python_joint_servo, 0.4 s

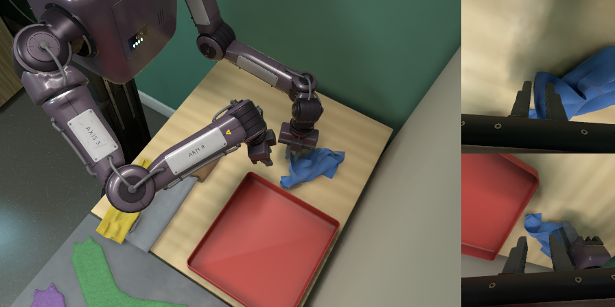R joints 57 20 -78 95 -69 -42 113, 467 39 951, 30 21 -93, -57 82 0, 30. L joints 15 0 4 72 -57 -81 -18, 506 147 828, 4 -16 -99, 95 32 -2, 18. Torso joints 857. Base. Camera 656 -490 1957, -24 42 -88, 84 54 2
right.servo_j([1.000, 0.347, -1.364, 1.657, -1.207, -0.731, 1.979])
right.gripper.move(0.030)
left.servo_j([0.263, -0.008, 0.063, 1.248, -0.990, -1.407, -0.322])
left.gripper.move(0.018)
torso.move(0.857)
base.move(0.000, 0.000, 0.000)

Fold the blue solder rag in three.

left.servo_j([0.272, -0.035, 0.131, 1.220, -1.013, -1.413, -0.322])
left.gripper.move(0.015)
